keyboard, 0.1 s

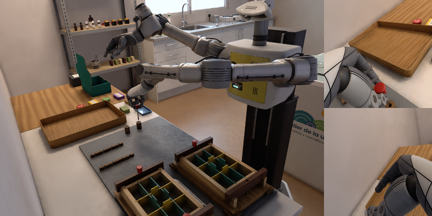R -253 246 1088, -54 58 -61, -75 0 66, 17, tips 15 27 134, 16 74 135, 7 47 80, -11 43 71. L -160 525 1121, -2 96 28, 100 0 8, 5, tips 16 -35 134, 17 -65 136, 7 -49 69, -11 -46 61. Base. Camera 1449, -3 43 90, 100 6 0

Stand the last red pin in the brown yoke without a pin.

L> d1 r12 x5
